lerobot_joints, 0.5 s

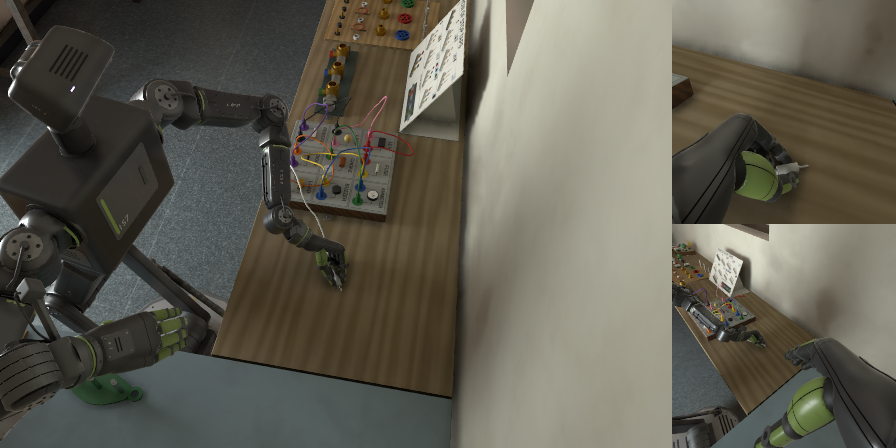R joints 72 74 -24 106 -52 98 -162, 323 -280 452, -31 39 -87, 77 64 1, 96, tips 15 -12 123, 21 106 124, 4 106 125, -13 107 122, -28 104 102. L joints 45 47 -87 106 -10 -58 151, 512 154 14, 47 -53 -71, -76 -66 -1, 3, tips 17 -33 125, 16 -59 127, 6 -43 74, -10 -40 66, -21 -39 59. Torso joints 470. Base. Camera 722 -526 1247, -18 56 -81, 94 34 2
{"right_j1.pos": 71.9, "right_j2.pos": 73.6, "right_j3.pos": -24.1, "right_j4.pos": 105.7, "right_j5.pos": -52.3, "right_j6.pos": 97.8, "right_j7.pos": -162.3, "right_grip.pos": 100, "right_thumb_x.pos": 14.9, "right_thumb_y.pos": -12.1, "right_thumb_z.pos": 123.1, "right_index_x.pos": 21.1, "right_index_y.pos": 105.7, "right_index_z.pos": 124.2, "right_middle_x.pos": 4.0, "right_middle_y.pos": 106.3, "right_middle_z.pos": 125.3, "right_ring_x.pos": -12.5, "right_ring_y.pos": 106.7, "right_ring_z.pos": 121.6, "right_little_x.pos": -28.1, "right_little_y.pos": 104.4, "right_little_z.pos": 102.2, "left_j1.pos": 45.4, "left_j2.pos": 47.2, "left_j3.pos": -87.1, "left_j4.pos": 106.3, "left_j5.pos": -10.4, "left_j6.pos": -57.5, "left_j7.pos": 150.8, "left_grip.pos": 3, "left_thumb_x.pos": 16.6, "left_thumb_y.pos": -33.2, "left_thumb_z.pos": 125.2, "left_index_x.pos": 15.9, "left_index_y.pos": -58.5, "left_index_z.pos": 126.9, "left_middle_x.pos": 6.5, "left_middle_y.pos": -43.2, "left_middle_z.pos": 74.4, "left_ring_x.pos": -10.2, "left_ring_y.pos": -40.4, "left_ring_z.pos": 65.8, "left_little_x.pos": -21.3, "left_little_y.pos": -39.5, "left_little_z.pos": 59.2, "t1.pos": 469.6, "forward.pos": 0.0, "left.pos": 0.0, "turn_left.pos": 0.0}

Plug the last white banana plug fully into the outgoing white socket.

{"right_j1.pos": 71.7, "right_j2.pos": 73.9, "right_j3.pos": -24.0, "right_j4.pos": 105.9, "right_j5.pos": -52.2, "right_j6.pos": 97.7, "right_j7.pos": -162.3, "right_grip.pos": 100, "right_thumb_x.pos": 14.9, "right_thumb_y.pos": -12.0, "right_thumb_z.pos": 123.1, "right_index_x.pos": 21.1, "right_index_y.pos": 105.6, "right_index_z.pos": 124.3, "right_middle_x.pos": 3.9, "right_middle_y.pos": 106.3, "right_middle_z.pos": 125.3, "right_ring_x.pos": -12.6, "right_ring_y.pos": 106.7, "right_ring_z.pos": 121.6, "right_little_x.pos": -28.2, "right_little_y.pos": 104.3, "right_little_z.pos": 102.2, "left_j1.pos": 46.9, "left_j2.pos": 47.9, "left_j3.pos": -88.2, "left_j4.pos": 107.9, "left_j5.pos": -9.1, "left_j6.pos": -58.4, "left_j7.pos": 150.7, "left_grip.pos": 0, "left_thumb_x.pos": 15.5, "left_thumb_y.pos": -42.7, "left_thumb_z.pos": 121.9, "left_index_x.pos": 16.9, "left_index_y.pos": -48.2, "left_index_z.pos": 123.2, "left_middle_x.pos": 6.5, "left_middle_y.pos": -43.3, "left_middle_z.pos": 70.1, "left_ring_x.pos": -10.2, "left_ring_y.pos": -40.4, "left_ring_z.pos": 61.6, "left_little_x.pos": -20.5, "left_little_y.pos": -40.5, "left_little_z.pos": 56.0, "t1.pos": 470.1, "forward.pos": -0.1, "left.pos": 0.1, "turn_left.pos": 0.0}
